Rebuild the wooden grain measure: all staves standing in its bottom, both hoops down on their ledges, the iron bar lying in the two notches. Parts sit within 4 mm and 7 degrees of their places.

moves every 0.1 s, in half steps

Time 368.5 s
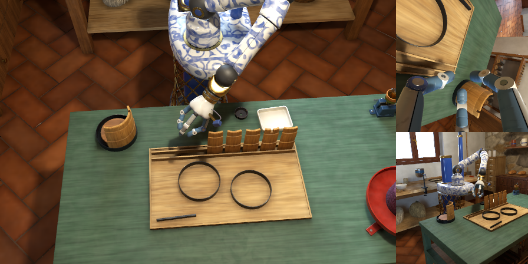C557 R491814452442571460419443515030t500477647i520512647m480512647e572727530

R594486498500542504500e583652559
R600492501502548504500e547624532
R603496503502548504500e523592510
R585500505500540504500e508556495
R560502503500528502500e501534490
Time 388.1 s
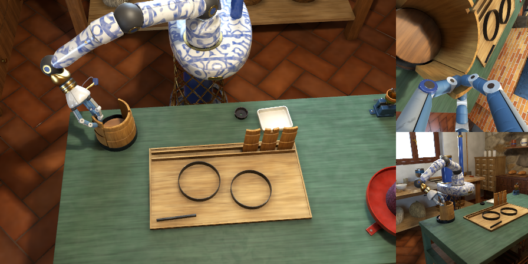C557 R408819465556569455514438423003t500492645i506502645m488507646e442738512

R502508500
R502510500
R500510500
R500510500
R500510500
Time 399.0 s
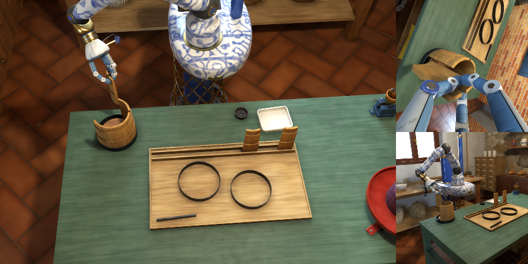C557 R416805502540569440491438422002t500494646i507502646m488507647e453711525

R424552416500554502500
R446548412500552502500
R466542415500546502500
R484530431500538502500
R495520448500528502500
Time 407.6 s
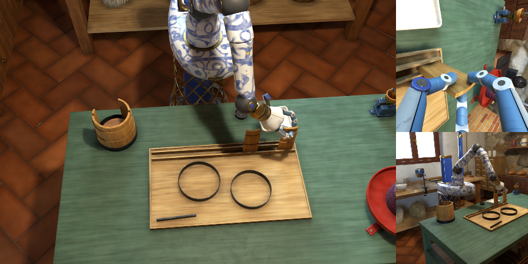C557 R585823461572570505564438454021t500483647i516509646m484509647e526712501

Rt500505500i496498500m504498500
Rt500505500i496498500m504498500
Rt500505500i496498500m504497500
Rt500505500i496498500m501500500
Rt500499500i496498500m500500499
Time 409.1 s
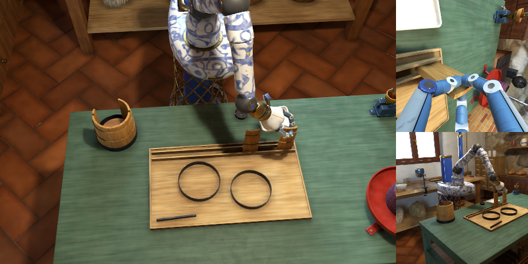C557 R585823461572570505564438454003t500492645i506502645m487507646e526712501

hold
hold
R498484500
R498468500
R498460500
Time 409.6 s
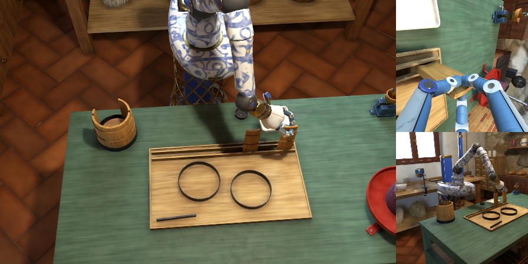C557 R585820461572570505564438454003t500492645i506502645m487507646e526710503

R492460501
R470464507
R445468513
R420468521
R400468529
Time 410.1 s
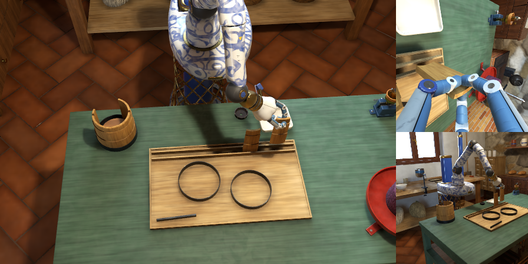C557 R574811464572570505564438454003t500492645i506502645m487507646e520702509

R391470534
R389472536
R391476540502508500500
R389478542502518500500
R387478544500524500500
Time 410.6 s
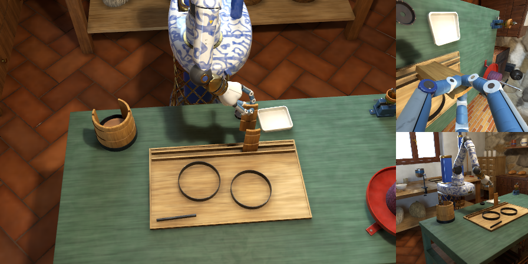C557 R544804474572569500560437450003t500492645i506501645m488507646e508693519

R387480544500526500500
R387484544502530500500
R387486544502532500500
R388488546502534502500
R388488546502534502500
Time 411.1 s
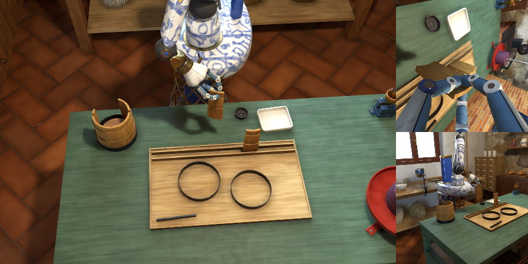C557 R514799485569569479543437435003t500492645i506501645m488507646e497687532

R387490544500536500500m520488487
R387494544500538500500
R387498544502540502500
R389500544502542502500
R387502542502546500500
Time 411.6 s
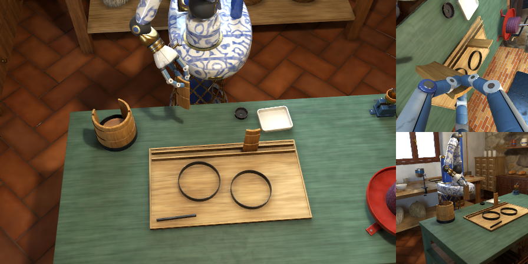C557 R484798496557569456517437424003t500492645i506501645m487507646e489686539

R385504540502548500500
R383508538500550502500
R385512534500554502500
R386516530502558502500
R390518524502560502500
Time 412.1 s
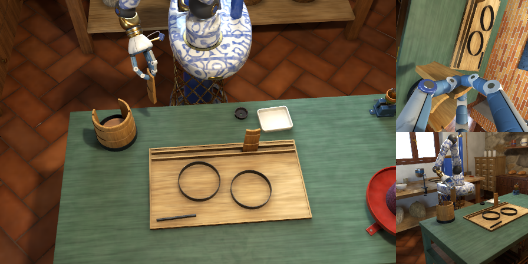C557 R453800505531569435480437425003t500492645i506501645m487507646e478689538

R395522515500560502500
R400526509500560500500e470522477
R407530498502562500500e478522474
R417530489502562502500e486518473
R424532479500562502500
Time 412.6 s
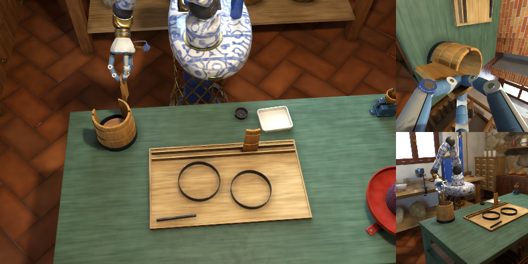C557 R426807505493569428443438446003t500492645i506501645m487507646e471695532

R431534470500562502500
R438536457502562502500
R447534450502560502500
R459530447500552502500
R472522450500544502500
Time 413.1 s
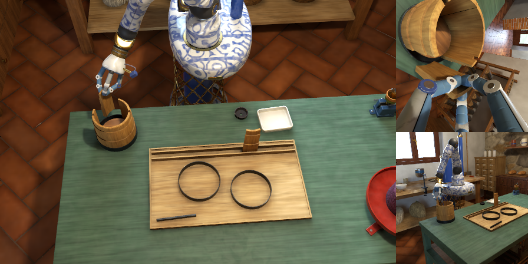C557 R410816495458570442424438481003t500492645i506501645m487507646e473700520

R483514463500534502500
R492508475500522502500
R497504486500512500500
R499500494500504500500
hold
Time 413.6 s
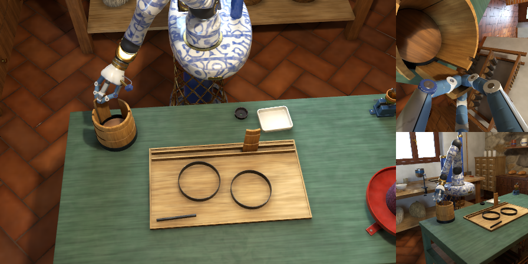C557 R407818489448570450422438495003t500492645i506501645m487507646e477702514

R500500500
hold
R500500500500498500500
R498500498500496500500
R496500498500494500500
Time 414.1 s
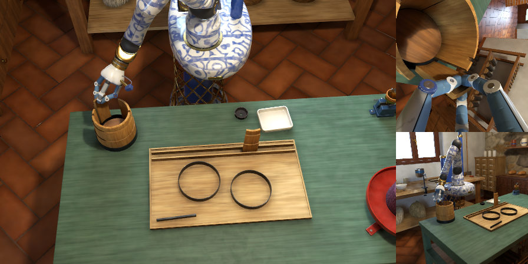C557 R407818489449569450422438494003t500492645i506501645m487507646e477702514

R496502498500492498500
R496502496500490498500
R496500496498490498500
R496500496498490498500
R496502498500490500500
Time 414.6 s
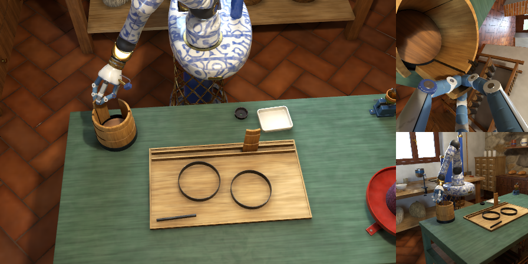C557 R406818488454570445422439488003t500492645i506501645m487507646e473703516

R496502496500490500500
R496502496500490498500
R496504498e492508497
R498506498498496500500
R500508498
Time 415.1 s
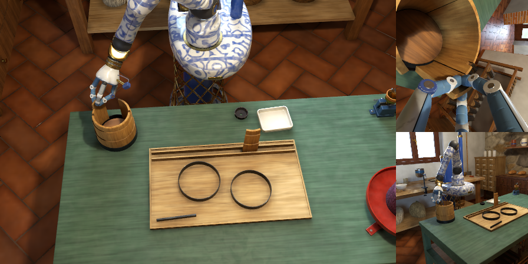C557 R405820487458570442423439483003t500492645i506501645m487507646e470705515

R500510500
R500510500
R500510500
R500510500
R500510502
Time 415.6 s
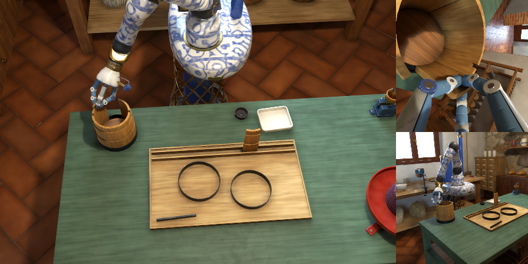C557 R405823487459569441423439482003t500492645i506501645m487507646e468707513

R500510500
R500510500
R500510500
R500510500
R500508500
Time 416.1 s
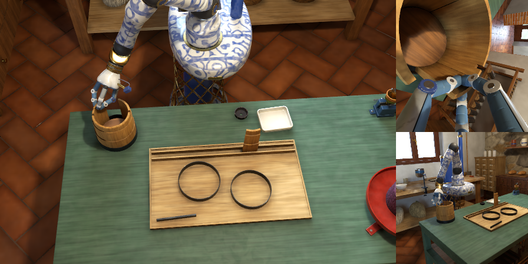C557 R405826487458569441423439483003t500492645i506501645m487507646e467710511

R500504500
hold
hold
Rt500507497i490495494m511494495
R500500502t500499500i499500500m501500500
Ri501500500m499500500
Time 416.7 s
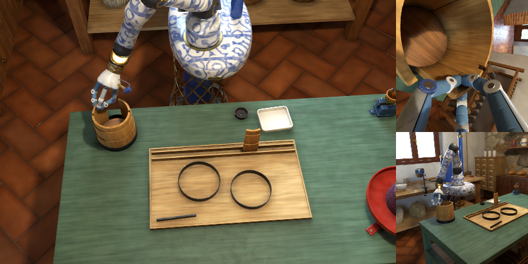C557 R405826487458569441423439483005t500491645i506502646m487508646e467710511

R500496500t500499500i501501500m499500500
R500482500t500499499i502501499m498500499
R500468500t500498499i502501499m498501499
R502464498500502500500t500491500i510507500m493505499
R509466493500506500500t500489501i511508501m492505500
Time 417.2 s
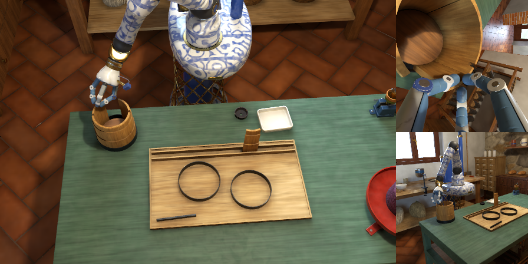C557 R406820487458569442423439483017t500485645i512505645m482510646e469706515

R530470481500516500500m495504501
R555474467500526500500t500495501m499501501e582470493
R585480456500530500500i503502501m502499501e609474482
R608482452500532498500e629478485
R619484455500530500500
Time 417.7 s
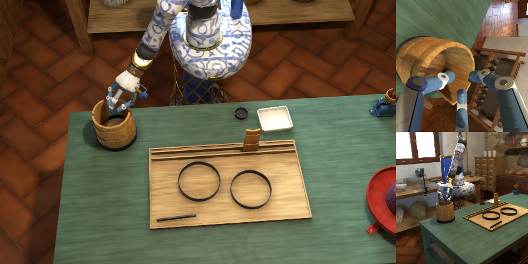C557 R426814477446570453420440503030t500478646i520511647m480512647e493698513

R621488457498528500500
R621490459498528500500
R621492463500528500500e690538509
R626492467500526500500
R628492467500524502500
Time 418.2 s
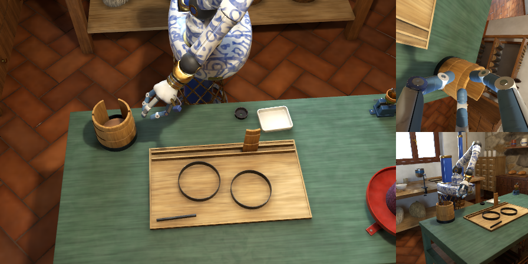C557 R458812469436570468423440522029t500478646i520511647m480511647e538704516

R628492467498522500500
R630490467496520500500e682660584
R630492473498520500500e630652585
R626496477500520502500e585626575
R625498479500520502500
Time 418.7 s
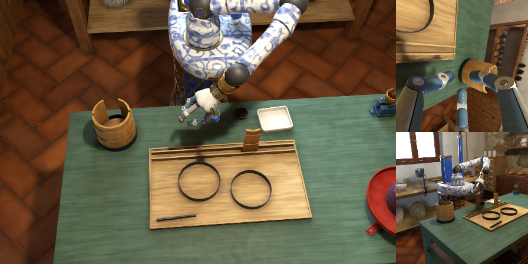C557 R493810462431569479429440537029t500478646i520511647m480511647e581741536

R625498481500520500500
R623498485500518500500
R623500485500516500500
R623500485502514500500
R623502487502512500500
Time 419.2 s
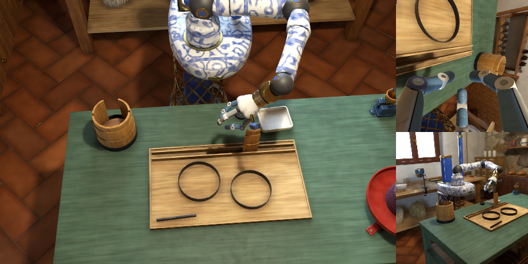C557 R527810458428569489435440547029t500478646i520511647m480511647e586756544

R622504489e502522496
R620506490
R606508491
R590508492
R564508494
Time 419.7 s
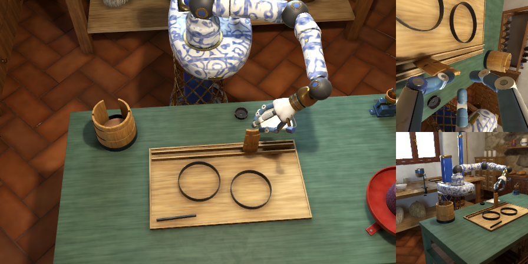C557 R556811457428569491436440548029t500478646i520511647m480511647e587760543

R540506495
R518504494
hold
hold
hold
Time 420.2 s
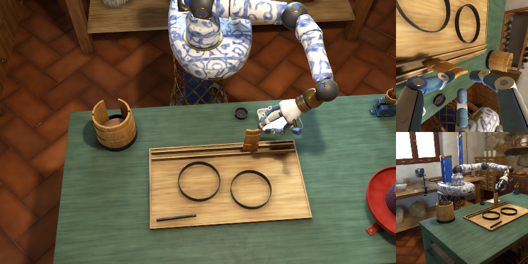C557 R559812457428569491436440548029t500478646i520511647m480511647e586761541

hold
hold
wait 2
R492504499
R486512497
R478524498
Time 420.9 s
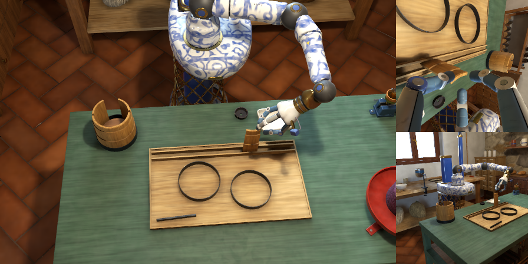C557 R557814456428569491436440548029t500478646i520511647m480511647e586761541

R474534498
R474540498
R478540498t500502500i497499500m503498500e502526502
R484532499t500504500i495498500m505497500
R490520501
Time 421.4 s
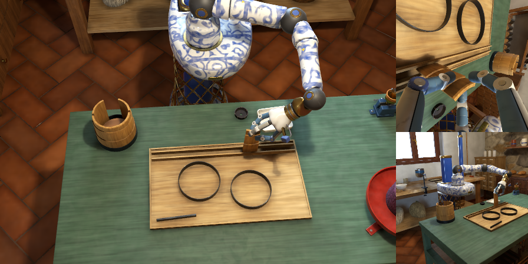C557 R552823456428569491436440548023t500480646i517510647m483510647e586766541

R494510501t500504501i495497500m505497500
Rt500504501i496497500m505497500
Rt500505500i495497500m505497500
Rt500506500i495497500m505497500
Rt500506499i495497499m501500499
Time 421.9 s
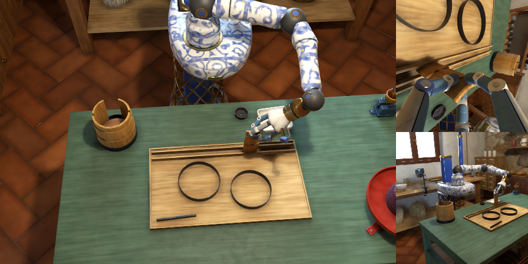C557 R551824456428569491436440548012t500486647i512506647m487507648e586767541

Rt500506499i500500499
Rt500506499
Rt500505500
Rt500505500i500501500
Rt500502498i495498498m507495496
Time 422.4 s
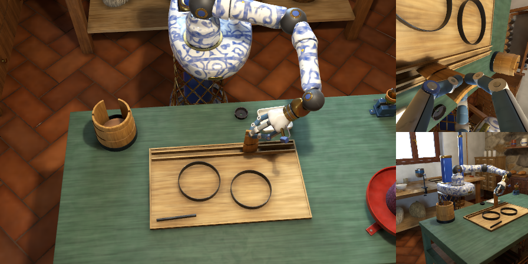C557 R551824456428569491436440548009t500493647i512507646m486509648e586767541

Rt500508494i487493493m515490491
Rt500513490i481489487m523486485
Rt500515490i483491488m523487484
Rt500515491i484492489m523487485
Rt500514492
Rm522487486
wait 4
R500498502
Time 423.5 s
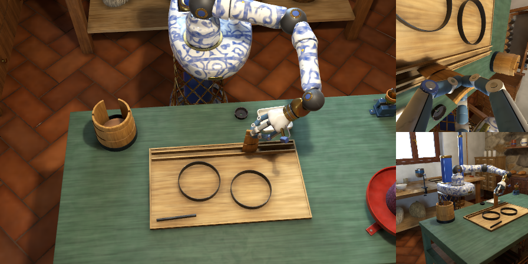C557 R551824456428569491436440549003t500493645i506503643m487508646e586767541

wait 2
R500500500
hold
R500496500
R500482500
R500468500
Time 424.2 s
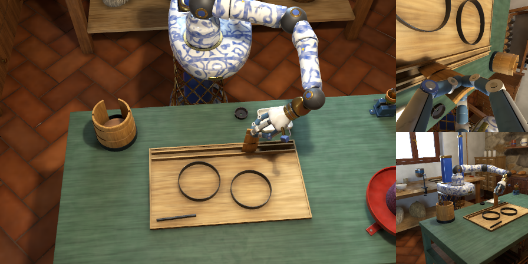C557 R551822456428569491436440549003t500493645i506503643m487508646e586766541

R498464502500498500500m523488486
R496466500500492500500
R485470489500480500500
R468474477500470500500
R443470463500458500500e502468526
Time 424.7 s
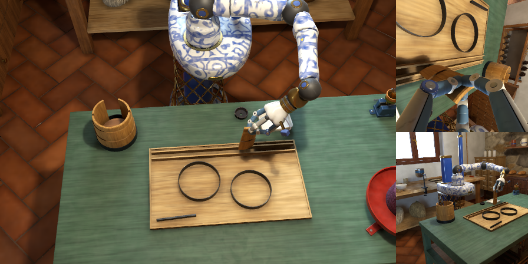C557 R547814452432570479428441537003t500493645i507502643m488508646e587760545

R418466453500448500500m521487486e498450518
R397462453500442500500e491424511
R388464462500442500500e473386492
R391470475498444502500e450356476
R398476487498448500500e414332459
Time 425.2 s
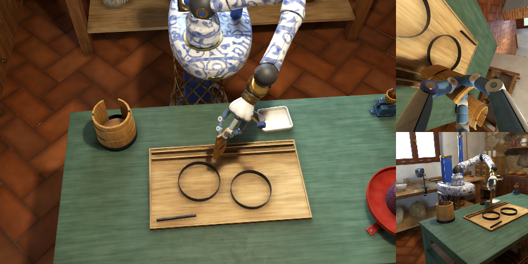C557 R520805441451570448419441497003t500493645i507502643m488508646e581735545

R402480499500452500500
R403486511502456502500
R411486516500456502500e280346445
R419484519498454500500e288392468
R422484527498452498500e317432492
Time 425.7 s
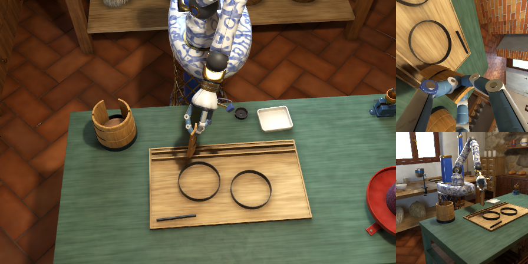C557 R497801444476570432428440464002t500493645i507502643m488508646e534693531

R421488535500452498500e346458507
R419492543502452498500e371474513
R418496549502452498500e395486513
R413502562502448498500
R408506574502444500500
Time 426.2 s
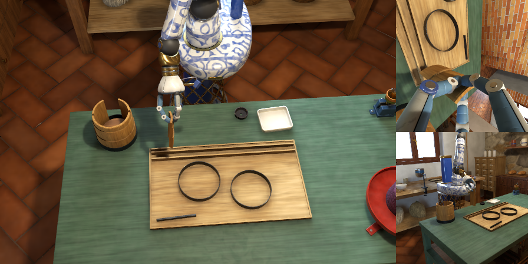C557 R477799457510569428452440436002t500493645i507502643m488508646e501686533

R405512585504440500500
R404516591504438500500
R406520595504438500500
R408522596504438500500
R412524592504438500500
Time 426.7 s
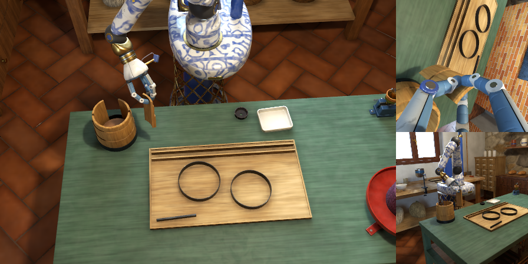C557 R454803482547569446495441420002t500493645i507502643m488508646e479695523

R413526588504438502500
R415528582504438502500
R418530571502438502500
R419534557502438502500
R420534545502438502500
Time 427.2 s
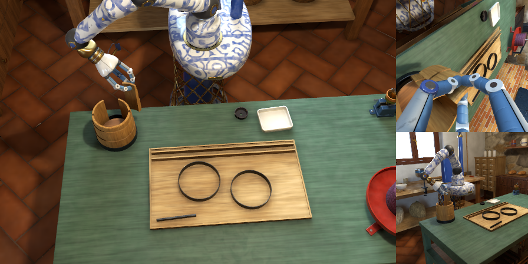C557 R434810502569570481540441429002t500493645i507502643m488508646e457714516

R422532527502440502500
R428530508502444502500
R439528493502452504500
R452524482500466504500
R462518477500480502500
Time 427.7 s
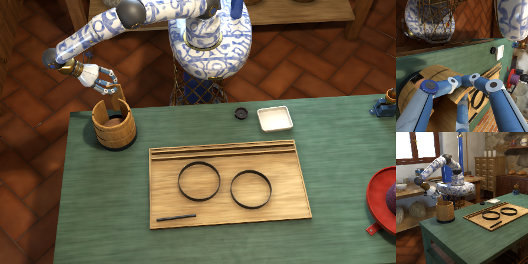C557 R418816503570570511565442451002t500493645i507502643m488508646e445733512

R468514477500490502500
R478510480
R491506489
hold
hold
hold
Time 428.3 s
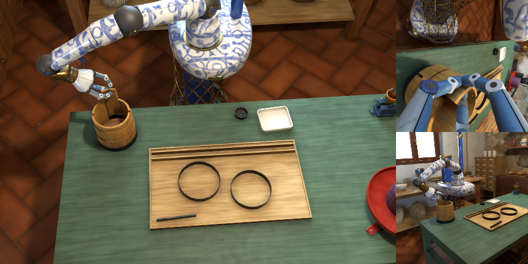C557 R414818500570571513567443453002t500493645i507502643m488508646e442740511

hold
R500500500500502500500
R502500498502506502500
R504500498504508504500
R506500497506508503500
R506502497504508504500
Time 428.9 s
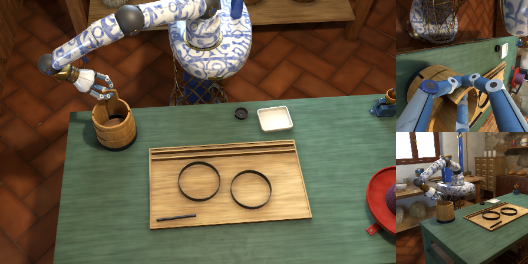C557 R415818499569572511565446447002t500493645i507502643m488508646e443739511

R506502495504508504500
R505500493504506502500
R503500492504504502500
R501502492
R501502492500502500500
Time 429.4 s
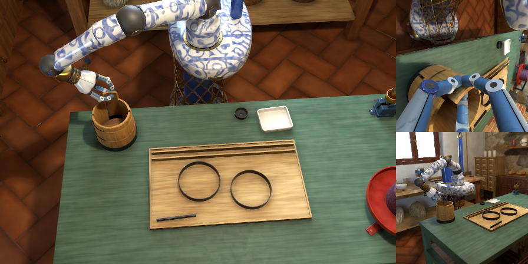C557 R416819497568573510564448443002t500493645i507502643m488508646e445738510

R501502490
R501504492
R501506494
R502508496
R500508498
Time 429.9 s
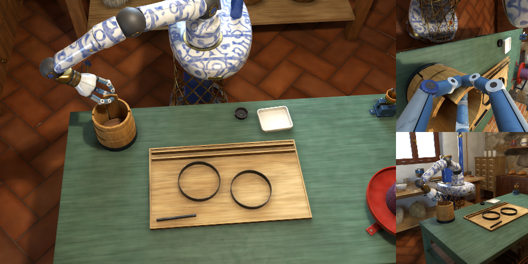C557 R416820496568572510564448443002t500493645i507502643m488508646e444740509

R500510500
R500510502
R500510500
R500510500
R500510500
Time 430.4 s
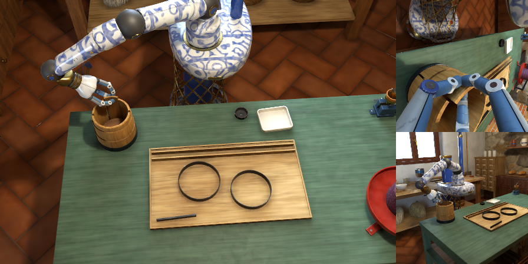C557 R416823496568572510563448443002t500493645i507502643m488508646e444741509

R500510500
R500510500
R500510500
R500508500
R500506500
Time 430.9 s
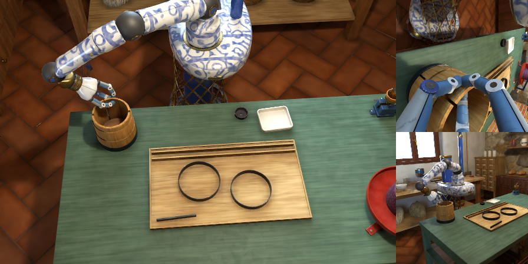C557 R416826495568572510563448443002t500493645i507502643m488508646e443743509

R500504500
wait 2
Rt500508496i491496495m512492493
Rt500501500i499500500m501499500
Rt500499500i501500500m499500500
R500498500t500499500i501501500m499501500
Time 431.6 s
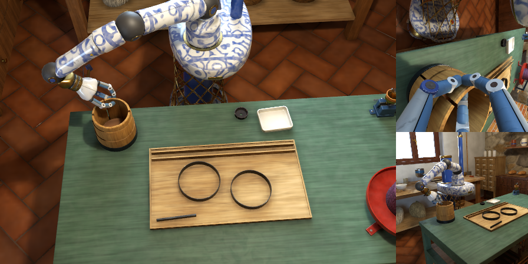C557 R416826495568572510563448443005t500492646i508503644m487509647e443744509

R500484500t500498499i501501499m498500499
R502470500t500498499i502501499m498501499
R502466500502502500500t500490500i508506501m493503499
R502470498504508500500t500488501i510507502m492504500
R504476496508516499500t500489501i508507502m495502500
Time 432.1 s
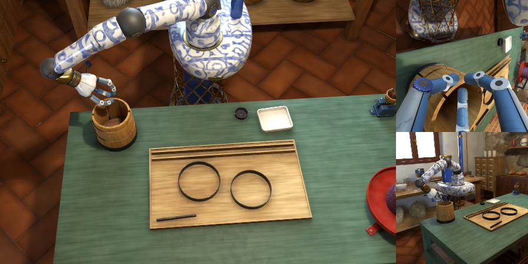C557 R416820495568572509562449441021t500483646i514507644m481512646e445740509

R508480495512524499500t500495501i504503502m500499501
R515478491516532499500t500493500i506504501m497501500
R521476484520536496500t500489500i510506501m492504500
R528474479522542494500t500484500i514509501m487507500
R536474473524546494500t500483500i516510500m484509500
